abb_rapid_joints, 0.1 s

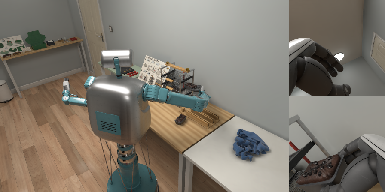R joints 51 64 -65 68 15 26 140, 620 -391 963, 44 87 -20, 89 -45 0, 44, tips 15 15 124, 21 75 125, 4 73 125. L joints 33 14 100 92 87 -68 -87, 298 724 1035, 81 56 -18, -12 -14 -98, 28, tips 15 -25 124, 21 -68 125, 4 -68 125. Torso joints 304. Base. Camera -957 -663 1871, 77 37 -52, 39 -92 -8
T_ROB_R: MoveAbsJ [51.5,63.9,-64.7,68.3,14.9,25.8,139.8], vmax, fine, tool0;
T_ROB_R: g_MoveTo 44.1;
T_ROB_R: Set_thumb [14.8,14.7,124.4];
T_ROB_R: Set_index [20.9,75.1,125.3];
T_ROB_R: Set_middle [3.7,72.5,125.5];
T_ROB_L: MoveAbsJ [33.4,14.1,100.5,92.2,86.6,-67.8,-86.9], vmax, fine, tool0;
T_ROB_L: g_MoveTo 28.0;
T_ROB_L: Set_thumb [15.0,-25.3,124.2];
T_ROB_L: Set_index [21.2,-68.2,125.2];
T_ROB_L: Set_middle [4.2,-68.3,124.9];
Set_torso [304.2];
Set_base [0.0,0.0,0.0];

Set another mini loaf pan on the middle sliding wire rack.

T_ROB_R: MoveAbsJ [52.4,61.1,-64.4,70.1,14.7,21.3,138.8], vmax, fine, tool0;
T_ROB_R: g_MoveTo 29.3;
T_ROB_R: Set_thumb [18.6,46.7,116.4];
T_ROB_R: Set_index [20.2,54.9,121.0];
T_ROB_R: Set_middle [4.1,61.4,122.3];
T_ROB_L: MoveAbsJ [33.4,14.1,100.5,92.1,86.6,-67.9,-86.9], vmax, fine, tool0;
T_ROB_L: g_MoveTo 28.3;
T_ROB_L: Set_thumb [14.9,-24.8,124.2];
T_ROB_L: Set_index [21.2,-68.1,125.2];
Set_base [0.0,-0.1,0.0];
